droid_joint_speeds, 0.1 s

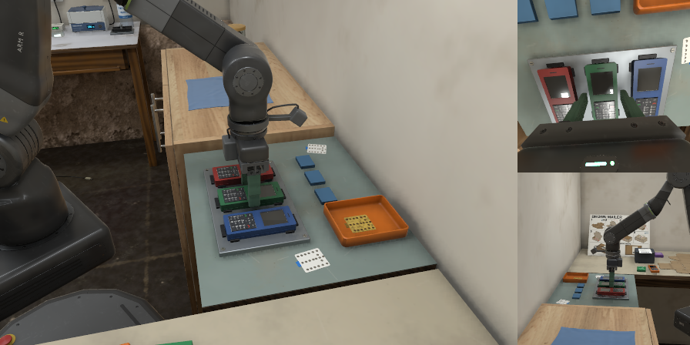R joints 39 32 94 0 53 -7, 367 -337 35, 1 0 -100, -54 -84 0, 60. Torso joints 322. Camera -47 -774 469, 59 59 -55, 70 -71 -1

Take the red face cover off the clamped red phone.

[-0.26, -0.10, 0.06, 0.00, 0.04, 0.26, 0.45, 0.000]
